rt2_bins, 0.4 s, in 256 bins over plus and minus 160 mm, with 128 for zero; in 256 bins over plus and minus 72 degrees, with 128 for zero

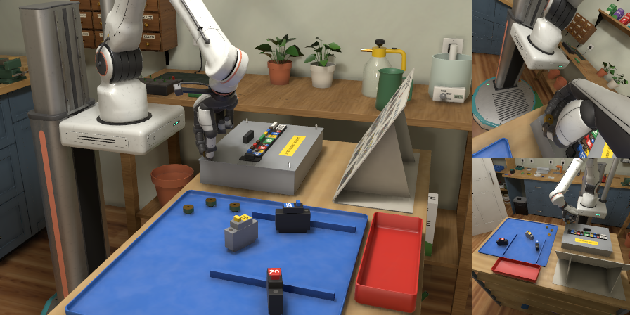R 414 -168 93, -1 0 -100, -57 82 0, 18, tips 22 48 174, 33 87 176, 9 87 175, -14 57 88, -30 57 80. Base. Camera 953 -1416 599, -32 88 -36, 94 34 -2

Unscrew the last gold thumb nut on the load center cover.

0 127 127 128 128 128 156 250 128 130 128 128 126 128 128 126 128 128 129 124 128 129 125 128 128 128
